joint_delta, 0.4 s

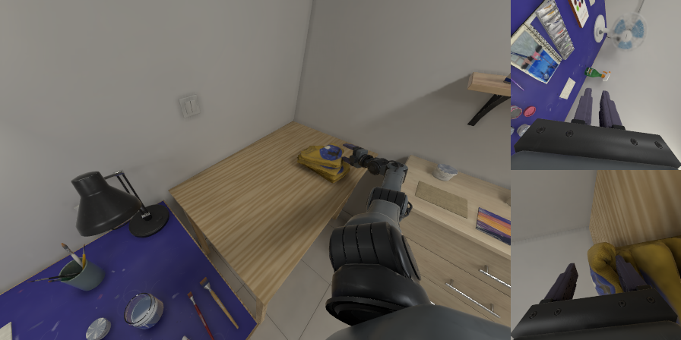R joints -41 49 121 25 -58 1 -87, -57 -995 111, 57 -78 -26, -16 21 -97, 70. L joints 19 27 -10 136 25 -90 -84, 543 321 306, 89 20 -41, 40 9 91, 18. Torso joints 329. Base. Head -72 42. Camera 186 -79 689, 23 -71 -67, -95 -31 0

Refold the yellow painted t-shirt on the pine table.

R537489492547509467514500 L500500500500500500501500 E500500
